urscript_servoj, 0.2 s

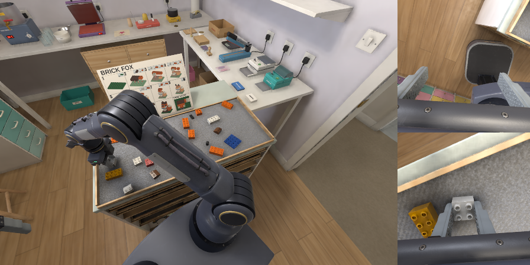R joints -38 62 -19 71 -1 58 -28, 531 39 27, 0 0 -100, 83 -56 0, 30. L joints -1 -6 0 109 -20 79 5, 328 292 234, 0 0 -100, 0 -100 0, 110. Torso joints 533. Base. Head -40 52. Camera 30 -47 660, 47 -40 -79, -65 -76 0
servoj([-0.6605, 1.0774, -0.3354, 1.2439, -0.0224, 1.0070, -0.4849]) # right
rq_move(185) # right
servoj([-0.0151, -0.1131, -0.0028, 1.9010, -0.3572, 1.3717, 0.0871]) # left
rq_move(0) # left
set_torso([0.533])
set_base([0.000, 0.000, 0.0000])
set_head([-0.7057, 0.9109])

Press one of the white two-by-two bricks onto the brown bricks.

servoj([-0.6654, 1.0601, -0.3374, 1.2404, -0.0239, 1.0287, -0.4811]) # right
rq_move(255) # right
set_head([-0.7045, 0.9107])
